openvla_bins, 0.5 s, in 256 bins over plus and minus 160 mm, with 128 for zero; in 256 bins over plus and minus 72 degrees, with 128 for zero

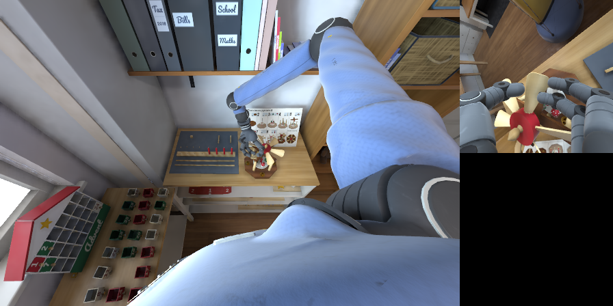R 153 17 948, 32 87 38, -67 -7 74, 30, tips 0 -32 158, 15 29 160, -15 12 160. Base. Head -23 53. Camera 972, 0 -60 -80

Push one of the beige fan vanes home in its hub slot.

128 128 128 128 128 128 32 128 133 128 128 125 128 128 125 128 128 128 128 128 128
